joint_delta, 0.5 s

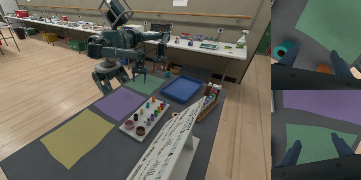R joints 105 34 -107 110 -81 77 -46, 414 -111 825, 0 0 -100, -87 -49 0, 72. L joints 98 48 -100 117 93 -84 7, 400 178 820, 1 0 -100, -88 -48 0, 73. Torso joints 256. Base. Camera 1000 -808 1333, -56 62 -55, 74 67 1

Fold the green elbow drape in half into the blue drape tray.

R474485476535457463705494 L480491469557459536419494 T498
